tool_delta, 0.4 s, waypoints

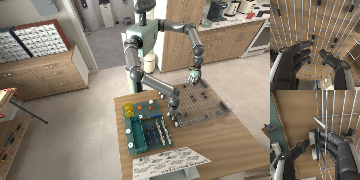R 248 961 525, 15 99 3, 96 -15 24, 27, tips 0 -23 145, 23 22 146, 0 21 146, -23 21 147. L 473 850 784, 7 98 -20, 95 0 32, 21, tips 0 20 145, 23 -19 146, 0 -18 146, -23 -18 147. Base. Camera 1014, -7 75 66, 100 10 0

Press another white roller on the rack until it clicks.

R500495511500500500501t500500500i500500500m500501500r500501500 L500500500500501500501t500500500i500500500m500500500r500500500 B500500500
